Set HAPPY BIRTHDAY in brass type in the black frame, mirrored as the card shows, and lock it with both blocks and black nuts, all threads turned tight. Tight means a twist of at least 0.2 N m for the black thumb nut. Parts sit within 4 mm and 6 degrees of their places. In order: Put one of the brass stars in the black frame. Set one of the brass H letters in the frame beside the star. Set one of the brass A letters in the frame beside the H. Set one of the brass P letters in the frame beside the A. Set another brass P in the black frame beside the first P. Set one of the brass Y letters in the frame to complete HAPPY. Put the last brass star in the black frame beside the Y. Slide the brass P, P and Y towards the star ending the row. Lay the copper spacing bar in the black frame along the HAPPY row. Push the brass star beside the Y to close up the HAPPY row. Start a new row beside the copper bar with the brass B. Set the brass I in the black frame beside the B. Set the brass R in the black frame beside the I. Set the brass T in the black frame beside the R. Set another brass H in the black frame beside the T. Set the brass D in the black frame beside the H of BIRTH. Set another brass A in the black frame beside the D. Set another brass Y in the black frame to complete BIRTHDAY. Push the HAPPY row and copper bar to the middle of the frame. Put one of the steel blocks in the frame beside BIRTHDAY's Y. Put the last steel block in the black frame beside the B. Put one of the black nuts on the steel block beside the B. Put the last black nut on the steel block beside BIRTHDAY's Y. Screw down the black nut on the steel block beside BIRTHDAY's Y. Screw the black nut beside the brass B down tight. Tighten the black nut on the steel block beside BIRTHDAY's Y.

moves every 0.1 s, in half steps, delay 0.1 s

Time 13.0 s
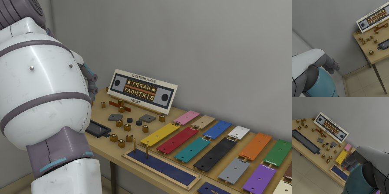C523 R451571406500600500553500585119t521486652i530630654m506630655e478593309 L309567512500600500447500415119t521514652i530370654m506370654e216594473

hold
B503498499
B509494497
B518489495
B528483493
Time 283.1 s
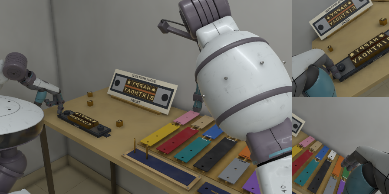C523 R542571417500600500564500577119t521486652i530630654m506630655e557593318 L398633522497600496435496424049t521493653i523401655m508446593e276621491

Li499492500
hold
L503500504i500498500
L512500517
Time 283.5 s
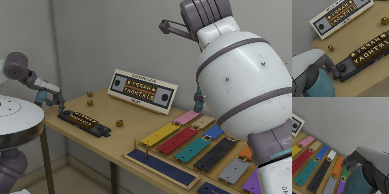C523 R543571417500600500564500577119t521486652i530630654m506630655e557593317 L398633523497600497436495424053t522492653i521393655m508446593e276621492

L525500527
L535500519
L541500502
L532500478e525490523
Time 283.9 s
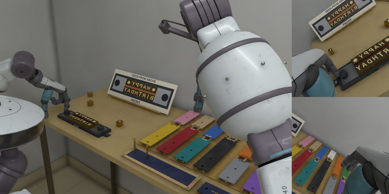C523 R543571417500600500564500577119t521486652i530630654m506630655e557593318 L405633526497600496436495423053t521492653i520392655m508446593e282620498

L520500463e511492510
L499498455e494496493
L478500457i503510501e479502479
L461500471i503516502
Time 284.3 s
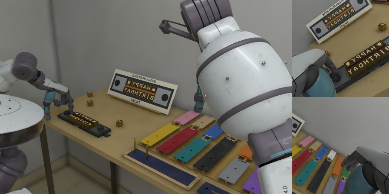C523 R543571417500600500564500577119t521486652i530630654m506630655e556593317 L406632519497600498436496423061t521492653i521376652m508446593e282619497

L451500486i502522503
L458492505
L466480517i496531503
L476478518i497533503
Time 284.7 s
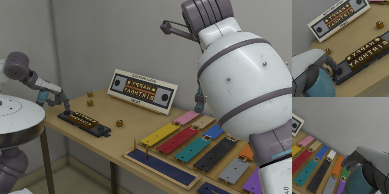C523 R543571417500600500564500577119t521486652i530630654m506630655e556593317 L399630520497600497435496424053t521492653i523392655m508446593e276620492

L493486519i499507500
L504494515i499494500
Li499491500
hold
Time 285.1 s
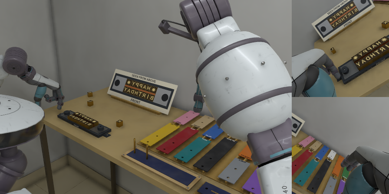C523 R543571417500600500564500577119t521486652i530630654m506630655e556593317 L398628523497600496436495424052t522492653i522395655m508446593e277620493

hold
L522488481500504500500
L550478464500508500500
Re500502500 L578472446500514500500e564474556
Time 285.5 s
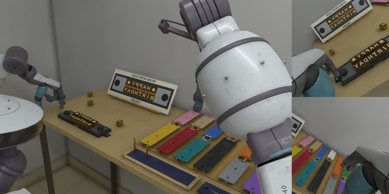C523 R543571417500600500564500577119t521486652i530630654m506630655e556593317 L403626519497600497434495425053t522492653i521392654m508446593e282619497

L596476432500516500500e581464564
L605482421500518500500
L605496421499520502500
L597514428500518500500
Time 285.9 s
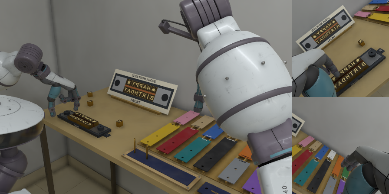C523 R543571416500600500564500577119t521486652i530630654m506630655e556593317 L421622504496600497426495433053t522492653i521392654m508446593e296613508

L587526437500516500500e582480542
L567528452498512499500
L546522466499508497500
L524512482
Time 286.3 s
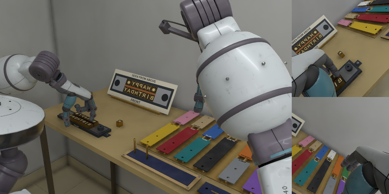C523 R543571417500600500564500577119t521486652i530630654m506630655e556593317 L439628491495600498419495442053t522492653i521392654m508446593e317608518

hold
hold
hold
L500512500
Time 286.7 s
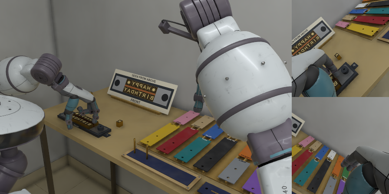C523 R543571417500600500564500577119t521486652i530630654m506630655e556593317 L440628490496600498418496442053t522492653i521392654m508446593e318609519

L500522500
L501524503
L504518506
L516512512
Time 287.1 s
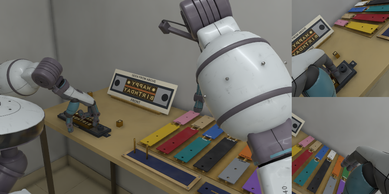C523 R543571417500600500564500577119t521486652i530630654m506630655e556593317 L440632490496600498418495442053t522492653i521392654m508446593e317610519

L530506516
L540502505
L538500489
L526498472e535482510
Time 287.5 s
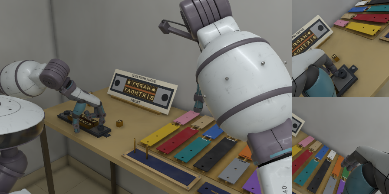C523 R543571417500600500564500577119t521486652i530630654m506630655e556593317 L447633492496600497419495442054t522492653i520391654m508446593e325610521

L510498460
L486498458500502500500
L468500465i502510502
L456500486i501516502
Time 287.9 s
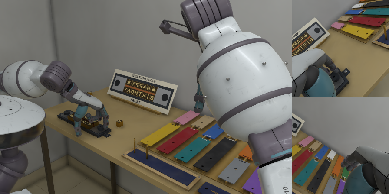C523 R544571416500600500564500577119t521486652i530630654m506630655e556593317 L447633484496600498418496443060t522492653i524377653m508446593e327608522

L450500508i499521502
L461500531i495521501
L478500547i491520500
L508502545i496503500
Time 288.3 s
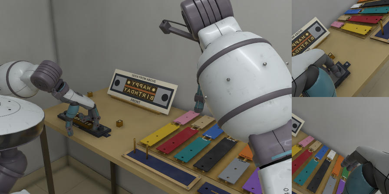C523 R542571417500600500564500577119t521486652i530630654m506630655e556593317 L440633489497600497417496444049t521493653i522400655m508446593e317611519

L530502530i499494500
L540500508i500492500e542492515
L538500489i500494500e544484514
L526498472i501496500
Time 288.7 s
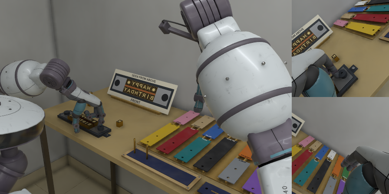C523 R543571417500600500564500577119t521486652i530630654m506630655e556593317 L447633492496600497418495442053t522492653i520392655m508446593e325610521

L510498459i502499500
L487500457i503503500
L468500465i503509501
L456500486i501514501
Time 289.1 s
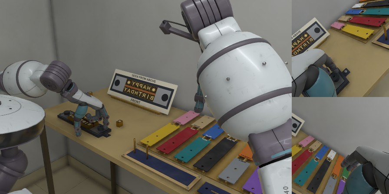C523 R544571417500600500564500577119t521486652i530630654m506630655e556593317 L448633485496600498418495443060t521492653i523378653m508446593e328609522

L453500507i499519502
L463500531i496517501
L479502545i496509500
L494502528i497498500
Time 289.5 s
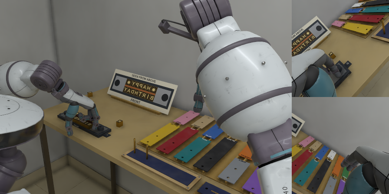C523 R543571417500600500564500577119t521486652i530630654m506630655e556593317 L440633488496600497418496443050t521493653i524398655m508446593e319611519

L501500507i498494500
hold
Li500497500
L501500503
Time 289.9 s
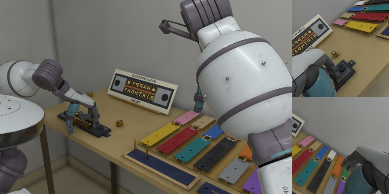C523 R543571416500600500564500577119t521486652i530630654m506630655e556593317 L440633490496600497418495443053t522492653i522393655m508446593e317611519

L515500511e512492503
L531500519
L540500510
L539502492
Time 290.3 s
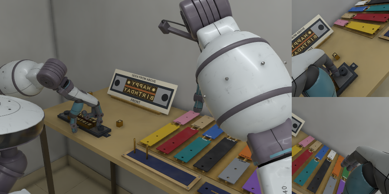C523 R543571417500600500564500577119t521486652i530630654m506630655e556593317 L444633492496600497418495443053t521492653i522392655m508446593e320610520

L526500472i500499500
L510500459i501500500
L487500457i502504500
L468500465i502509501
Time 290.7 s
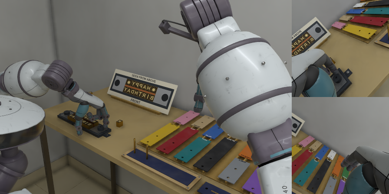C523 R543571417500600500564500577119t521486652i530630654m506630655e556593317 L448633486496600498418495442059t521492653i521380653m508446593e328609522

L456500486i501515501
L452500508i499520502e443502480
L462500533i494518500e449504481
L482502544i494508500
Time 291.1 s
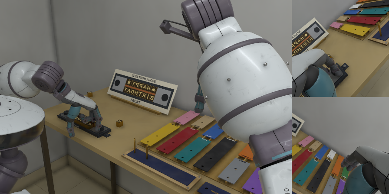C523 R543571416500600500564500577119t521486652i530630654m506630655e556593317 L440633486496600498417496444051t521493653i523397655m508446593e318610519

L511502538i498497500
L531500528i500493500
L540500510
L539500492i500497500
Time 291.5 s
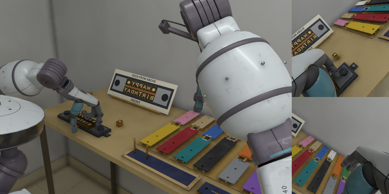C523 R543571417500600500564500577119t521486652i530630654m506630655e556593317 L444633492496600497418495443052t522492653i521394655m508446593e320611520

L526500472
L510500459i501500500
L487500457i502503501
L468500465i503509501e476492491
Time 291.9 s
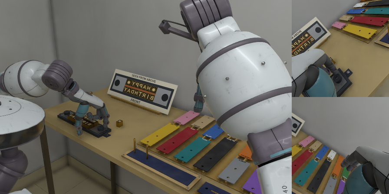C523 R543571417500600500564500577119t521486652i530630654m506630655e556593317 L448633486496600497418495442059t521492653i521380653m508446593e328609522

L455500483i502515502
L451500506i499521502
L461502531i496521502
L480504548i495512500
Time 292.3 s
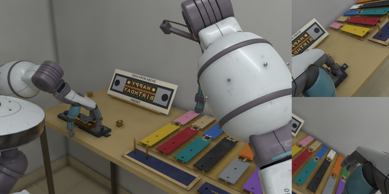C523 R543571416500600500564500577119t521486652i530630654m506630655e556593317 L440633486497600498417496444051t521493653i524397655m508446593e319610519

L512504541i497499500
L532500526i498493499
L540498508i499492499
L537500491
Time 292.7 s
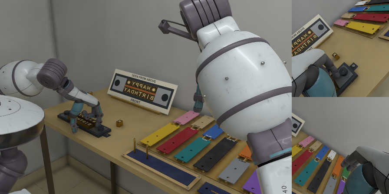C523 R543571417500600500564500577119t521486652i530630654m506630655e556593317 L445633492496600497418495443052t522492653i521394654m508446593e322611521

L526500472i501497500e537484511
L510500459
L487498457
L468500465i502508501
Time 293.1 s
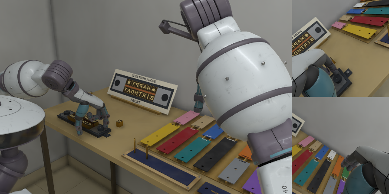C523 R543571417500600500564500577119t521486652i530630654m506630655e556593317 L448633486496600498418495442059t522492653i522380653m508446593e328609522

L454500485i501514502
L451502506i499520502
L463504531499496502500i495521502
L480506548i492516500
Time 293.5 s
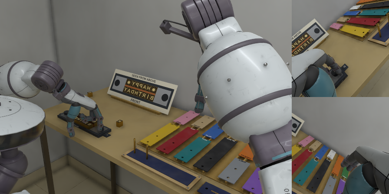C523 R543571416500600500564500577119t521486652i530630654m506630655e556593317 L441633486497600498417496444051t521493653i524396655m508446593e319611519

L509504542i497500500
L531500528i499494500e524494509
L540498508i500493500
L538498489
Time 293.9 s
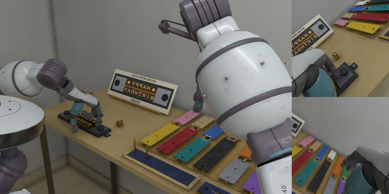C523 R543571417500600500564500577119t521486652i530630654m506630655e556593317 L445633492496600497418495442052t522492653i521394655m508446593e322610521

L526500472i501497500
L510502459i502500500
L487500457
L469500463i503510501
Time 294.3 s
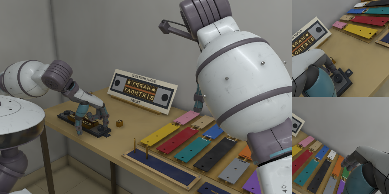C523 R543571417500600500564500577119t521486652i530630654m506630655e556593317 L448633486496600498419496442059t522492653i521380653m508446593e328609522

L454498481i502515502
L448498498i501522502e443500480
L459494516i499525502
L470482526i496531503
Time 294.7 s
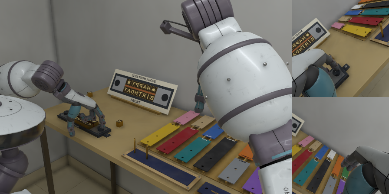C523 R544571416500600500564500577119t521486652i530630654m506630655e556593317 L442632485497600498417497444065t521493653i530369651m508446593e322609520

L480476524i494535503
L495484520i498511500
L505494513i498495500
Li498491500
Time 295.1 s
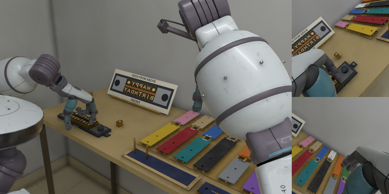C523 R543571417500600500564500577119t521486652i530630654m506630655e556593317 L439628490496600497418495442049t522492653i522400654m508446593e317609518

Li499492500
hold
L503498499500498500500t500498500i500504497
L512494503501482498500t500495499i501509491
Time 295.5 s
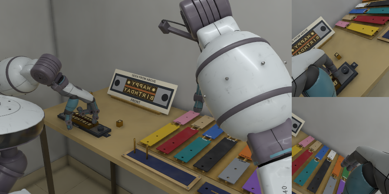C523 R543571417500600500564500577119t521486652i530630654m506630655e556593317 L439628490496600497419495442052t522492653i521394654m508446593e318609519

L523490508503462499500t500492494i502511487
L533488513505440498500t502490487i503509485
L544488514505426498500t502490482i502508490e608450524
L548496516507418499500t502492486i502509495e620444521
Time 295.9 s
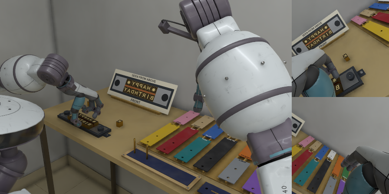C523 R543571417500600500564500577119t521486652i530630654m506630655e556593317 L446626492499600498448498414032t524479640i524409636m508446593e334602523

L548506516509420500500t500492493i500503499e626450514
L534520512509442500500t500497498i500504500e588462506
L519526507506466501500i500502500e547472500
L505518503t500499500e519484498
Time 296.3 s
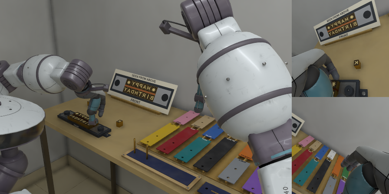C523 R543571417500600500564500577119t521486652i530630654m506630655e556593317 L454630495500600502490502401023t524473633i525414635m508446593e352594524

L502504501502496501500t500497500e507492499
Lt500499500i500501500e504502502
Lt500497499i500503499m500500497
L500502500t500498500i500499500m501500500
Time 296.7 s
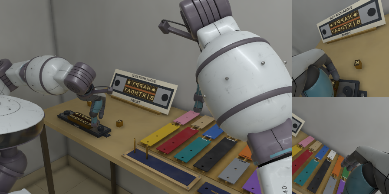C523 R543571417500600500564500577119t521486652i530630654m506630655e556593317 L454630495500600502491502400020t524471633i525416635m508446592e353593524

L500504500t500498500i500501500m501500500
L500516500i500499500m500500501
L500530500
L500536500499500497500i500499500
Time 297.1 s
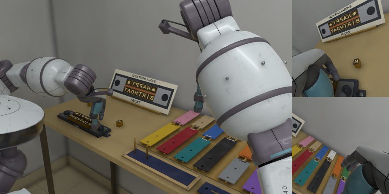C523 R543571417500600500564500577119t521486652i530630654m506630655e556593317 L454633495500600502491502400018t524469633i525415635m509446592e353595524

L500536500
L500528500e497508501
L500516500
L501506498
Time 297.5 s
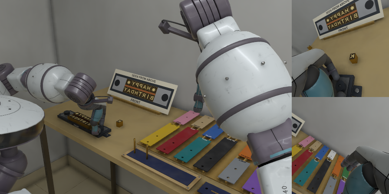C523 R543571417500600500564500577119t521486652i530630654m506630655e556593317 L454639495501600502491502400018t524469633i525415635m509446592e353598525

hold
L500502500
hold
Lt500498500i500501501
Lt500495500i500504501
hold
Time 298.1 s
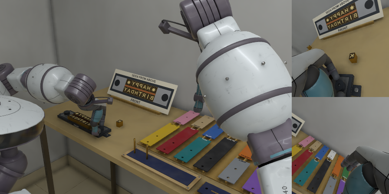C523 R543571417500600500564500577119t521486652i530630654m506630655e556593317 L454639495501600502491502400017t524468633i526416635m509446592e353598525

L500504500i501505500
Li501505500
Lt500504500i500505500
Lt500502500i499500500
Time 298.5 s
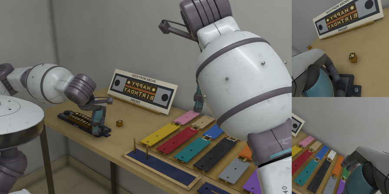C523 R543571416500600500564500577119t521486652i530630654m506630655e556593317 L454639495501600502491502400010t524464633i526421635m509446592e353598525

Lt501495498i501505498m500500499
Lt501487495i502511495m500501496
Lt502484494i503515493
L500502500m500500496
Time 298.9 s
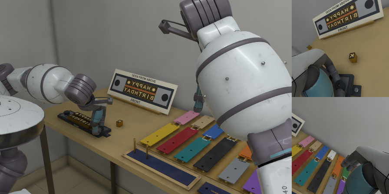C523 R543571417500600500564500577119t521486652i530630654m506630655e556593317 L454640495501600502491502400008t524463632i527423634m509446590e353598525

Lt502484494i503516493m500500496
L502504501m500500496
Lm500500496
L502504501500504500500m500500496
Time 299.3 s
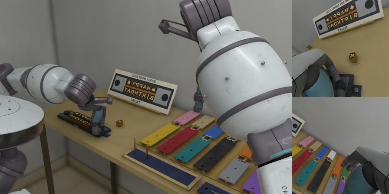C523 R543571416500600500564500577119t521486652i530630654m506630655e556593317 L454640495501600502491502400007t525462633i527423634m509446584e353598525

L502504501500516500500
L502504501500528500500m500499497
L501504503499534502500
L502504501500538500500
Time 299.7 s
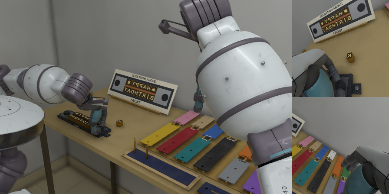C523 R543571417500600500564500577119t521486652i530630654m506630655e556593317 L454640495501600502474502403008t525463633i527424635m509445580e347600525

L502504501500538500500t501484493m500499498
L502504501500538500500
L504504502500536500500
L502504501498536499500
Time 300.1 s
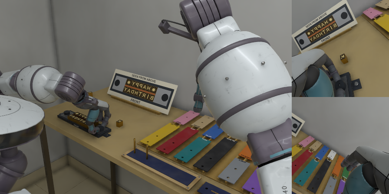C523 R543571417500600500564500577119t521486652i530630654m506630655e556593317 L455640496501600502449502414008t525462633i527424635m509444578e338605524

L502504501498538499500
L502504501500538500500
L502504501500536500500
L503504499500536500500
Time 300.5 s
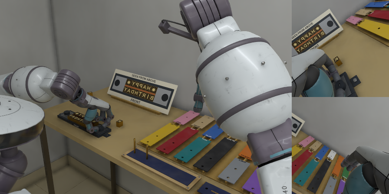C523 R543571417500600500564500577119t521486652i530630654m506630655e556593317 L455640496502600501430502428008t525462633i527424635m509444578e332608523

L503504499498538499500
L503504499498538499500
L503504499500538500500
L504504500500536500500
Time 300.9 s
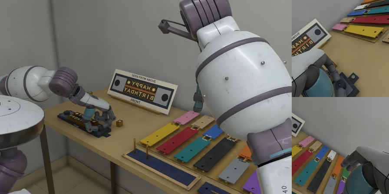C523 R543571417500600500564500577119t521486652i530630654m506630655e556593317 L455640496502600501414502449008t528462633i527424635m509444578e325612522

L503504499498524499500
L503504499
hold
hold
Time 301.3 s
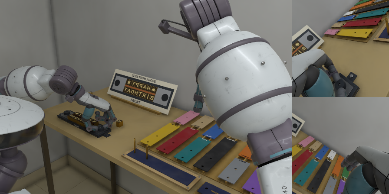C523 R543571417500600500564500577119t521486652i530630654m506630655e556593317 L455640496503600500408502461008t528462633i527424635m509444578e323614521

L500500500500500500500t497484493i503516492
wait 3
Lt498490496i502510495
Lt499498499i500502499
Lt500501500i500499500
hold
Lt499501500
